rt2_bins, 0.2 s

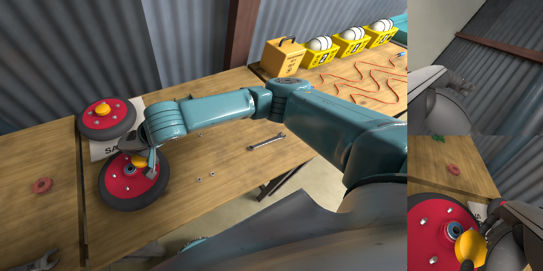R 422 34 99, 4 1 -100, 71 71 3, 28, tips 17 18 108, 16 77 107, 7 45 63. L 434 438 631, 100 -8 2, -8 -96 -26, 96, tips 15 12 123, 21 -106 124, 4 -106 125. Base. Head -25 54. Camera 135 -31 534, 53 -25 -81, -42 -91 0

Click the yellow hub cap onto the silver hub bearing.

0 128 149 124 126 134 128 222 128 128 128 128 128 128 128 128 128 128 128 128 128 128 128 0 128 128 128 128 128 128 128 128 128 128 128 128 128 128
